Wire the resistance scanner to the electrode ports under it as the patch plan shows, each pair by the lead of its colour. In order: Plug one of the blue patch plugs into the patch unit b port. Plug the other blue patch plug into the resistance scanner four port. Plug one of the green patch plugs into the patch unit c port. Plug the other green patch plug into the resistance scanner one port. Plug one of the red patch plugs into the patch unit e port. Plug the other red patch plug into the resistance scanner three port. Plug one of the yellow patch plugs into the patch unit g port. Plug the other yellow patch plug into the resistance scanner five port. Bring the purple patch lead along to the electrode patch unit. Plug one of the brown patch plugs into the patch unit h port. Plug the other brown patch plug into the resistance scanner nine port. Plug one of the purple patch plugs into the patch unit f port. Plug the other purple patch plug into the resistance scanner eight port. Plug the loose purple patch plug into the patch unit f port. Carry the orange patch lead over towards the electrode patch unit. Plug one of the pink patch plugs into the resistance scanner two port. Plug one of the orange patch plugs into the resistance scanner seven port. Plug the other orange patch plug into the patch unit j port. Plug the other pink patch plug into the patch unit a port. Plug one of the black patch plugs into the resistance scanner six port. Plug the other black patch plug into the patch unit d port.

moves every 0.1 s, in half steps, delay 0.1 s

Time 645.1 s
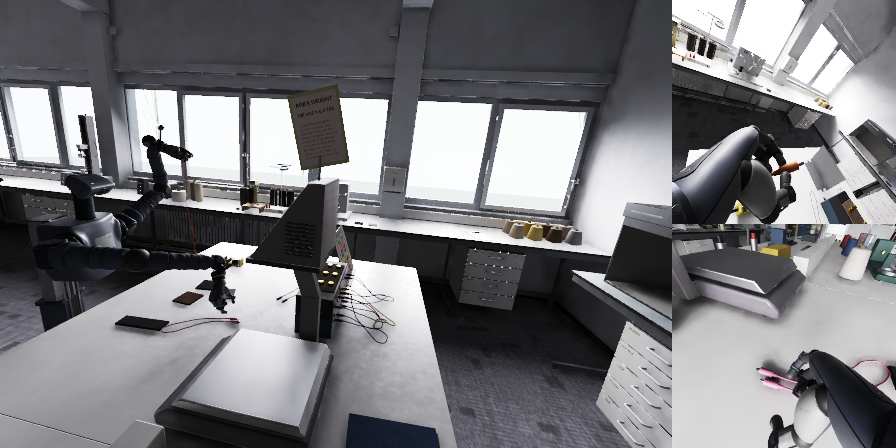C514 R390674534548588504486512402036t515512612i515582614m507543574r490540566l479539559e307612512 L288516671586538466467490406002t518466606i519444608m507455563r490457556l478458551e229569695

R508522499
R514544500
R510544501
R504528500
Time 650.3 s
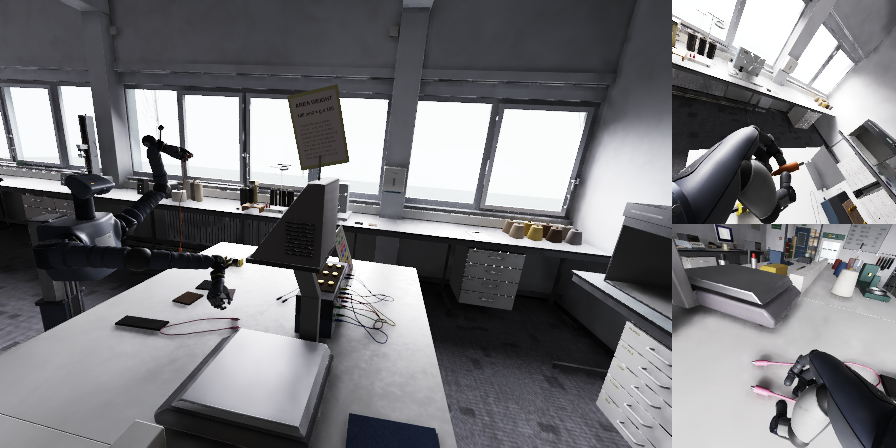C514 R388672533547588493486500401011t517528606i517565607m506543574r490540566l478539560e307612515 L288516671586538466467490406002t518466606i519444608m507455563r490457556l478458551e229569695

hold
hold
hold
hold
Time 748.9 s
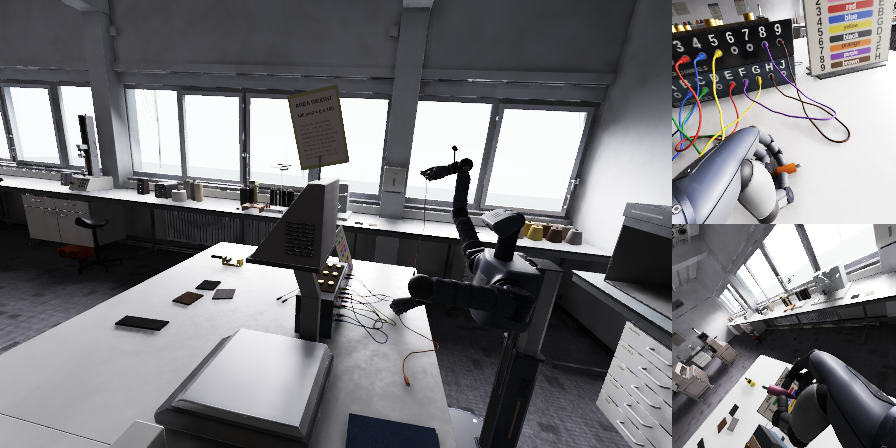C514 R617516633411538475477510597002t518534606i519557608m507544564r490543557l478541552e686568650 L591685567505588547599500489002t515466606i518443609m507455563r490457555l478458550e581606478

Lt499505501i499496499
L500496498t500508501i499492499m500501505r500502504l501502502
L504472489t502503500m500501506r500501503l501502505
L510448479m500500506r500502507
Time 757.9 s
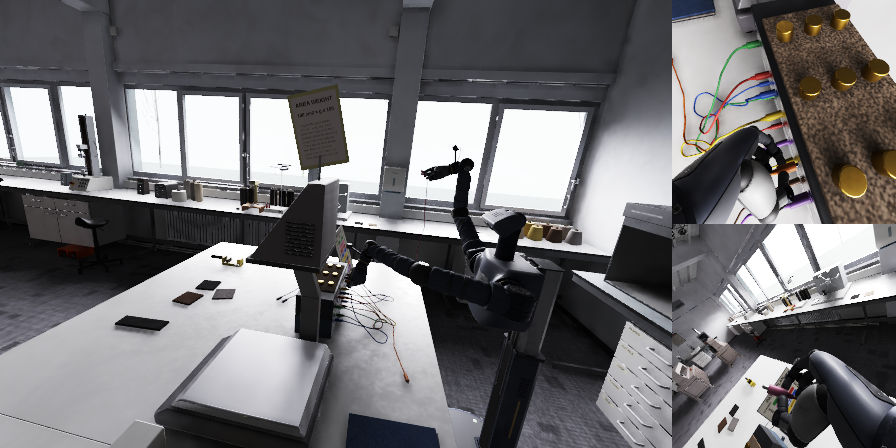C514 R618516632411538475477510597002t518534606i519557608m507544564r490543557l478541552e686568650 L525654576466577555512446583000t516464605i518443608m506455563r490457556l478459551e589606506

L478502503
L480502504
L482500502
hold
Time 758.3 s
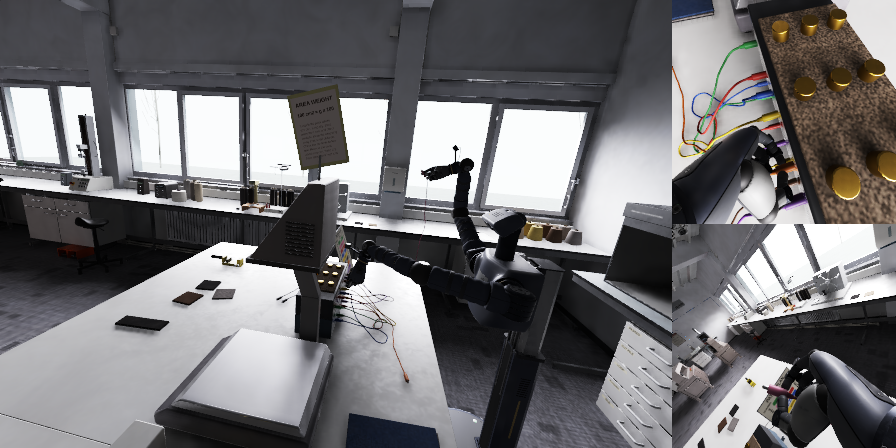C514 R618516632411538475477510597002t518534606i519557608m507544564r490543557l478541552e686568650 L524654577466577555512446583000t515464605i518443608m506455563r490457556l478459551e591606509

L488500501
L494500499
hold
hold
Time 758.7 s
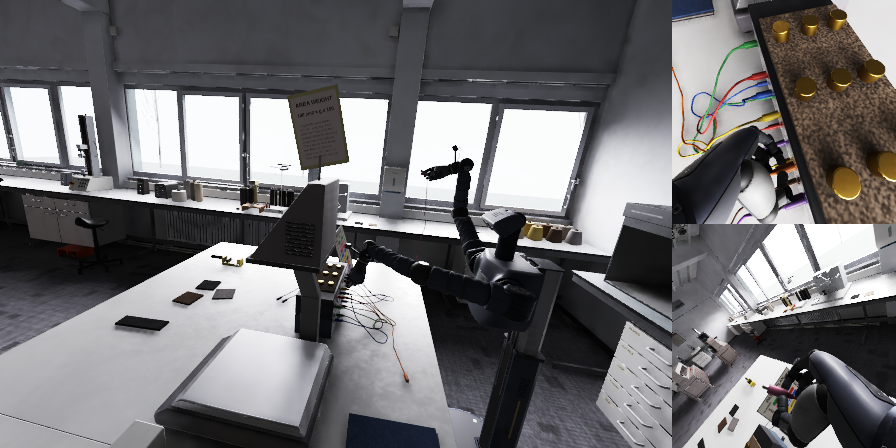C514 R618516633411538475477510597002t518534606i519557608m507544564r490543557l478541552e686568650 L524654577466576555512446583000t515464605i519443608m506455563r490457556l478459551e590606508

hold
hold
hold
R487506505500498500500 L496500499t504486492i503515490
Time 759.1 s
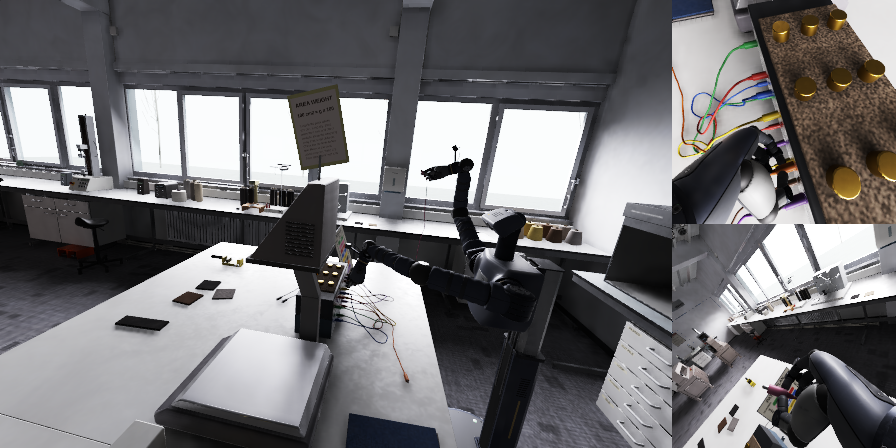C514 R618516633411538475477510597002t518534606i519557608m507544564r490543557l478541552e686568650 L524654577466576555512446583000t515464605i519443608m506455563r490457556l478459551e590606508

R477512509502494500500 L498500500t501495498i501506497
R468518513503492497500 L498500500t500501500i500499500
R462522514504490499500 L500498500t500502500i500498500
R456526516504488499500 L508496498t500503500i500497500
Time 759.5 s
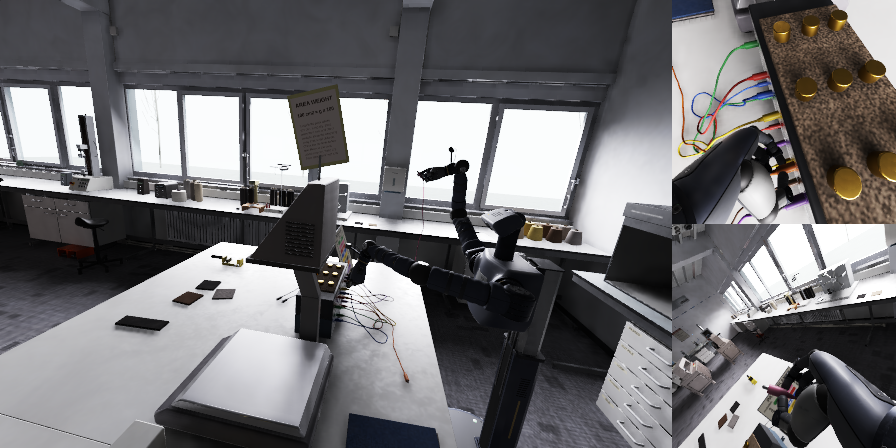C514 R613519634413539471472508596002t518534606i519557608m507544564r490543557l478541552e685570651 L524654576466576555512446583002t515465605i518441608m506455563r490457556l478459551e590606507

R458524515504488499500 L524492497t500504501i500497500
R462522514504488499500 L555482490t500502500
R464522514504490499500 L584474482t500500499
R464522512504490499500 L600470472492502502500t501499500i500499500m500501504r500501502l500501502
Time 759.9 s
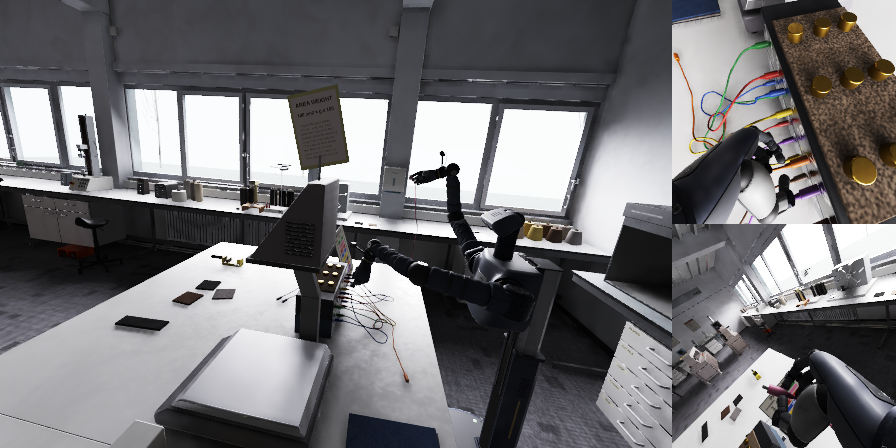C514 R604525638416541465464506593002t518534606i519557608m507544564r490543557l478541552e683575654 L532651575466576555512446583007t515469606i518438608m506455563r490457556l478459551e587603501

R462522512504488499500 L605470465482506504500i499499500m500500506r500502506l500501503
R461524517504488499500 L585476457468512511500t502500501m500500506r500501503l501503504
R459526517504488499500 L561484450454518516500m500500506r500503504l501501505
R459526517503488497500 L544486439447520518500t501501500m500501505r500502504e513450501
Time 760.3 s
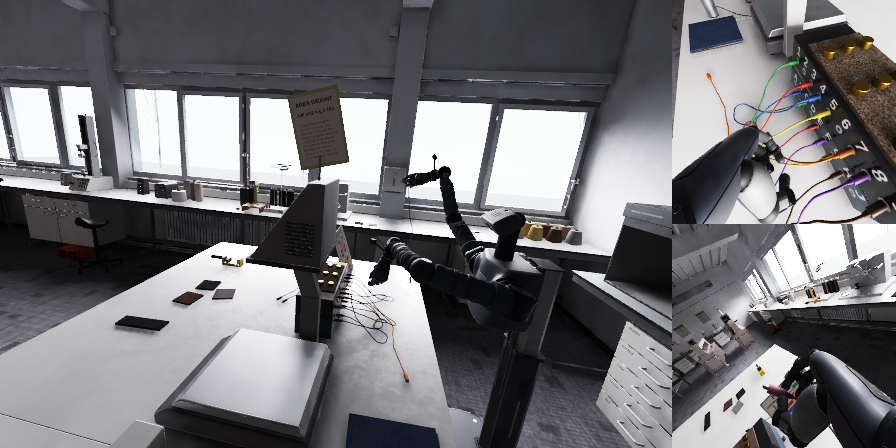C514 R595530641419543459456503590002t518534606i519557608m507544564r490543557l478541552e681579655 L552645566463582544521462590007t517468606i518437608m506456569r490458561l479461555e585596491

R458524515505490497500 L535486427447522518500l500500503e517434494
R460522513506490499500 L523484407462520512500m500500502e518422459
R461522510504488501500 L513484389481518506500r500500502l500500502e510434414
R467518507504490499500 L506482378492516502500
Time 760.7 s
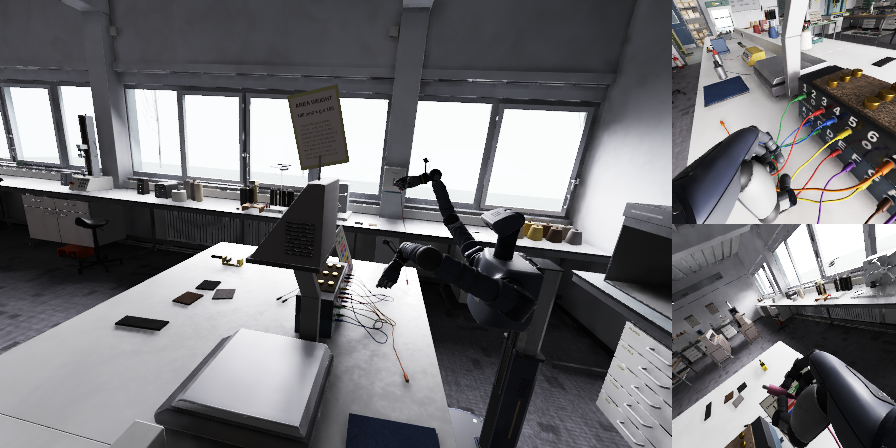C514 R586536644424545454448501586002t518534606i519557608m507544564r490543557l478541552e679581656 L558643548458588523538494592007t517469606i518437608m506457573r490460564l479461559e588582487

R476512503502494500500 L504482376498514498500m500500501r500499501
R486506501 L502482379502514498500
L503482381502514498500
L505482380500514498500
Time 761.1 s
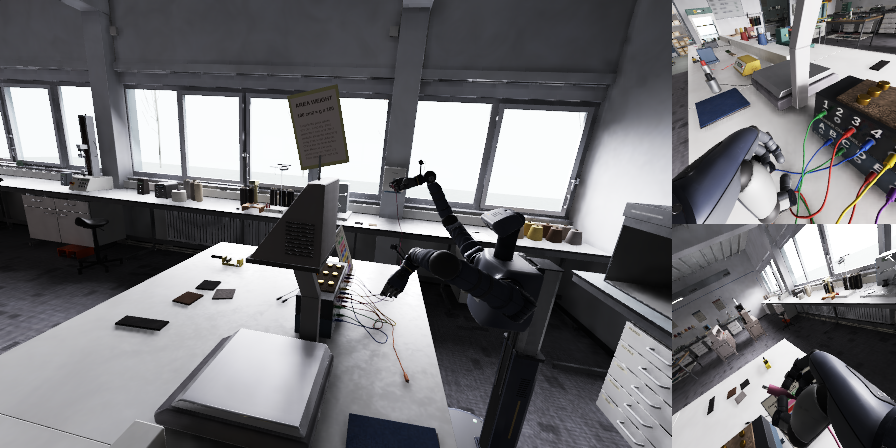C514 R582538645426546451445500583002t518534606i519557608m507544564r490543557l478541552e677583657 L559639522461588527549495587007t517469606i518437608m506457574r490460566l478461560e590576459

L505482380500514498500
L503482381502514498500e568520358
L503484381502514498500
L503484381502514500500
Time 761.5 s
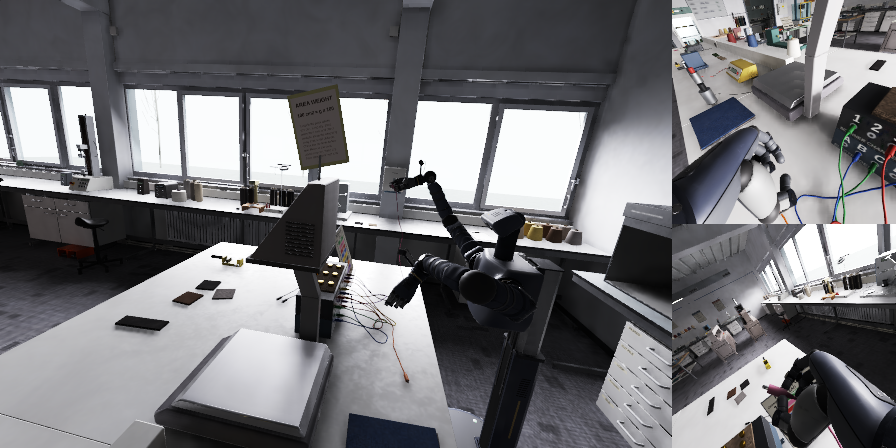C514 R582538645426546451445500583002t518534606i519557608m507544564r490543557l478541552e677583657 L559635496465588532558493581007t517469606i518437608m506457574r490460566l478461560e601579427

L503482381502516500500
L505482380502522498500
L507484382502528498500
L507486402502526498500
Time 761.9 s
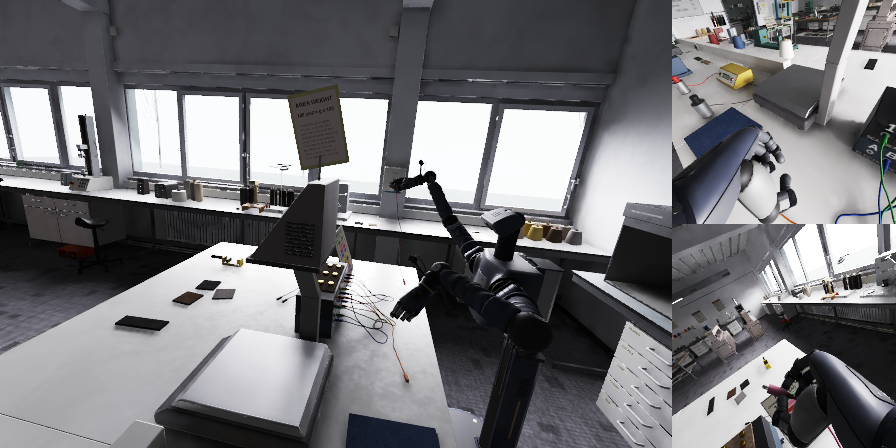C514 R582538645426546451445500583002t518534606i519557608m507544564r490543557l478541552e677583657 L560631470472588539570491571007t517469606i518437608m506457574r490460566l478461560e624594400

L505490429502522498500
L502494463500514498500
R499502504
hold
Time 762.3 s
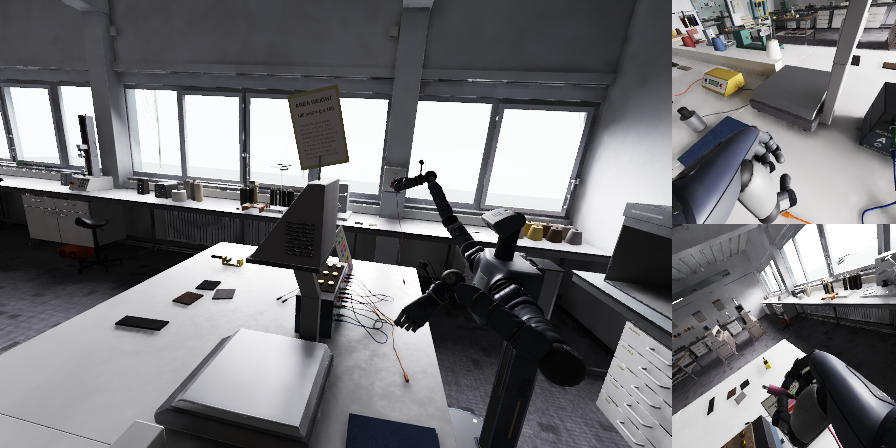C514 R582538645426546451445500584002t518534606i519557608m507544564r490543557l478541552e677583657 L562629457479588543579490561007t517469606i518437608m506457574r490460566l478461560e640609391

hold
hold
hold
R502500498
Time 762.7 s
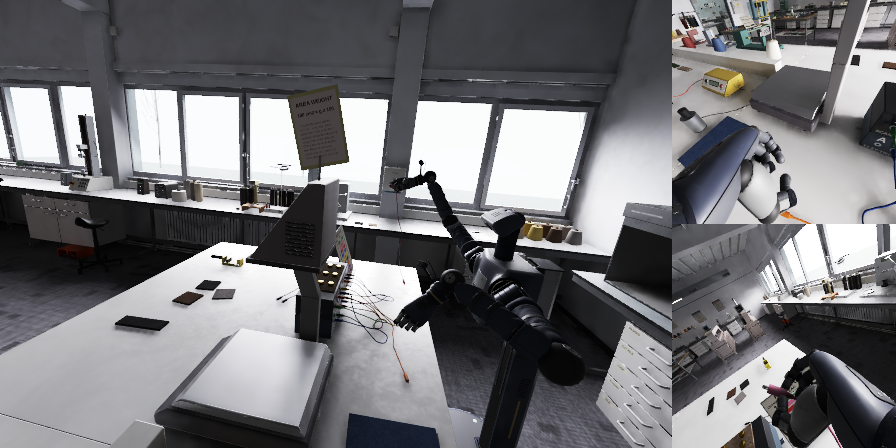C514 R582538645426546451445500584002t518534606i519557608m507544564r490543557l478541552e677583657 L562629457478588542578490561007t517469606i518437608m506457574r490460566l478461560e640609391

R502500498
hold
hold
R498514482501502496500
R492534463500506490500e504498499
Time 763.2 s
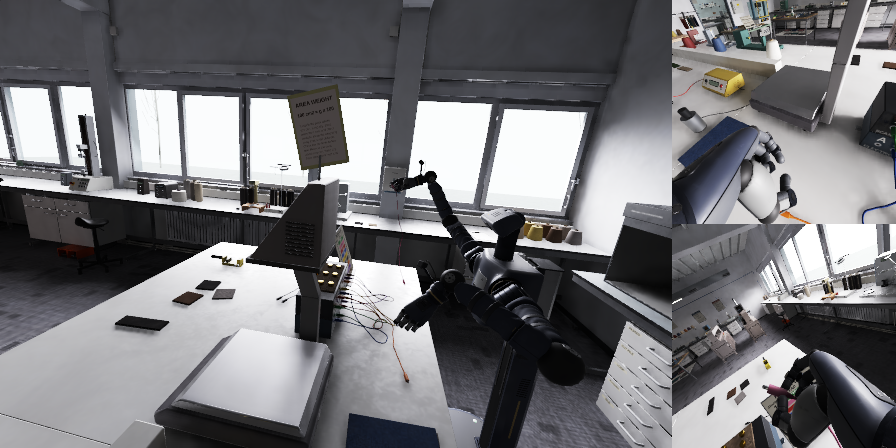C514 R582538645426546451445500584002t518534606i519557608m507544564r490543557l478541552e677583657 L562629457478588542578490561007t517469606i518437608m506457574r490460566l478461560e640609391

R488554443499510486500e502496500
R488566427500510482500
R487574421502512479500t501505498i500494497
R487574419502512479500t502506498i501494496
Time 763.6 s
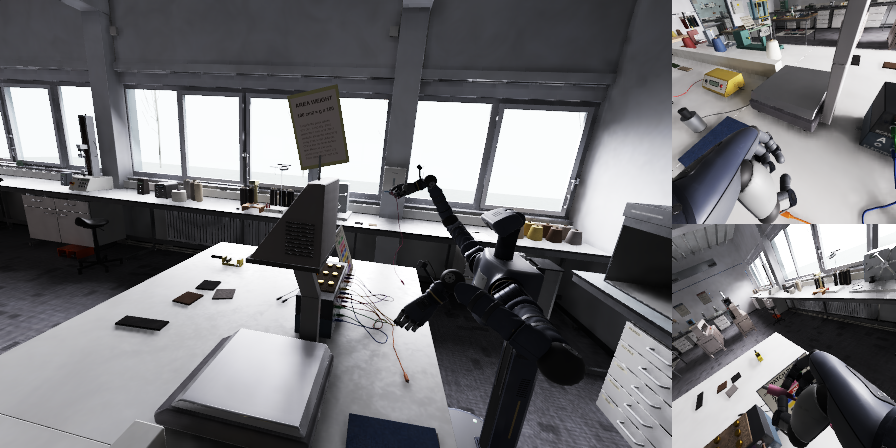C514 R580549634428553456451505587002t518534606i519557608m507544564r490543557l478541552e677582656 L562629457478588542578490561007t517469606i518437608m506457574r490460566l478461560e640608391

R487574419500512480500t502507497i501493496m500501499r500500499l501501499
R487574421499512478500t501508497i501492496
R487574421501512477500t501506497i501493496e460472478
R487574419502510479500t501507497e455470473
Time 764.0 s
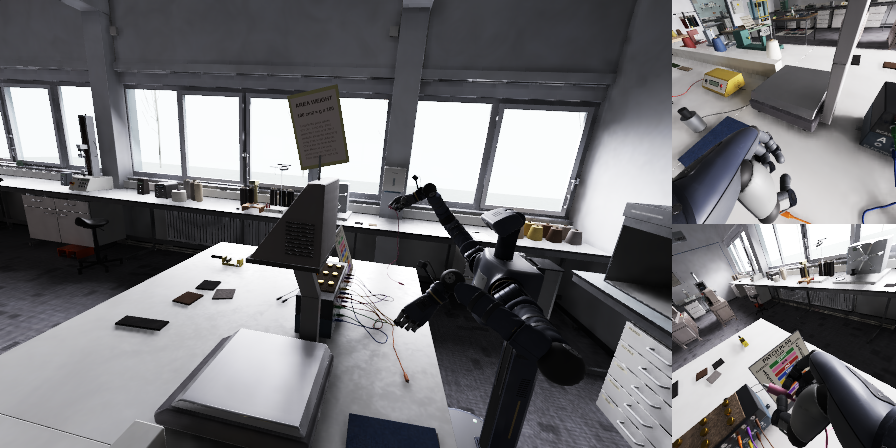C514 R578566616433564463461512591002t519534606i518556608m507545563r490543556l478542551e670579654 L562629457479588542578490561007t517469606i518437608m506457574r490460566l478461560e640608391

R487572419500510480500t500504498i501495497e448472468
R485574421499512478500t500505498i501494497e441472462
R485574423501512477500t500504498i501496497
R485572423502512479500
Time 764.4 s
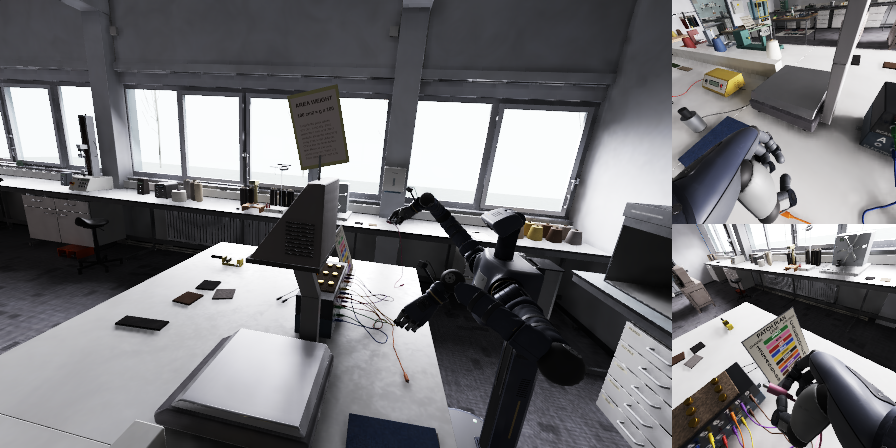C514 R575583599441574469471517594002t519534606i519556608m507545563r490543556l478542551e659573647 L562629457478588542578490561007t517469606i518437608m506457574r490460566l478461560e640609391

R488558437501510484500
R494542454499506488500i501495498m500499501l500500501
R499522478
R501506496
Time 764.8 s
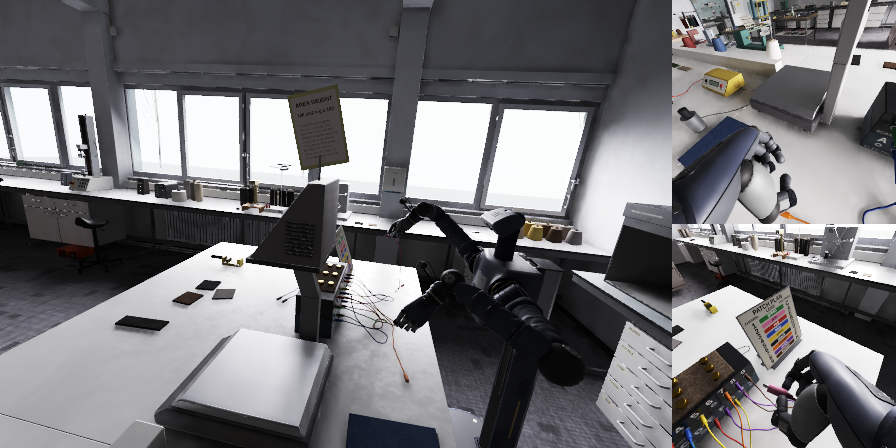C514 R572596585448581473481519596002t519534606i519557608m507545563r490543556l478542551e647569638 L561629457479588542578490561007t517469606i518437608m506457574r490460566l478461560e640608391

hold
hold
hold
hold
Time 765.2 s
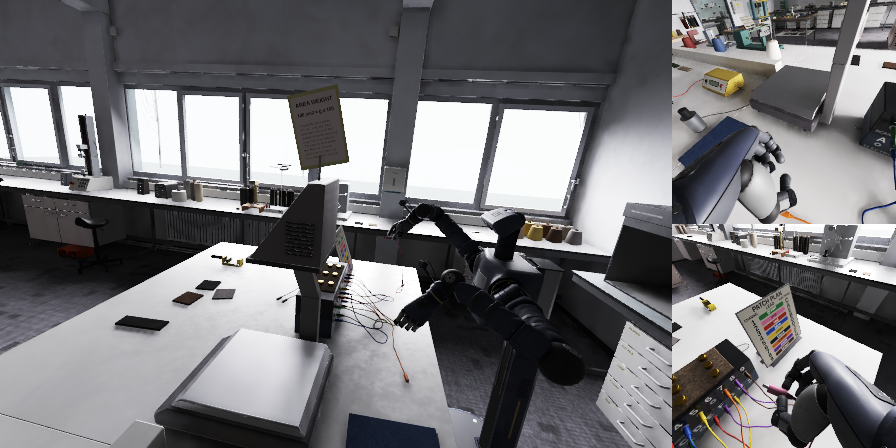C514 R573597585449582473481520596002t519534606i519557608m507544564r490543556l478542551e646569637 L562629457478588542578490561007t517469606i518437608m506457574r490460566l478461560e640609391

R498500500
R498500502
hold
hold
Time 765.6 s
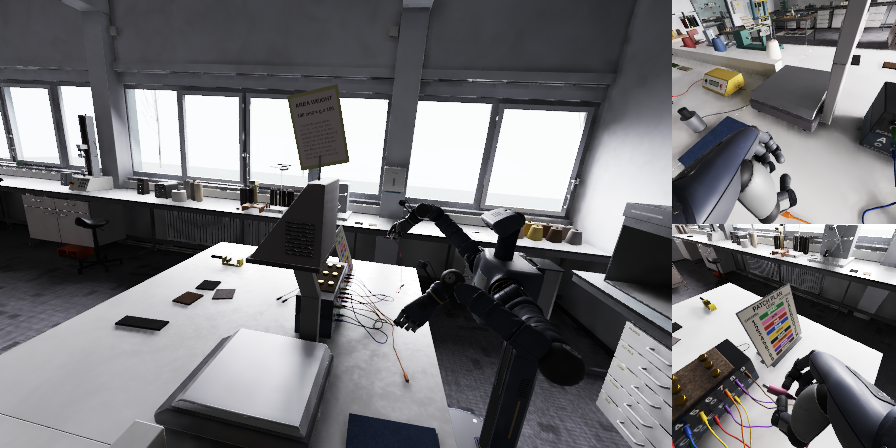C514 R572597585449582473481520596002t519534606i519557608m507544564r490543556l478542551e646569637 L562629457478588542578490561007t517469606i518437608m506457574r490460566l478461560e640609391

hold
hold
hold
B500500501
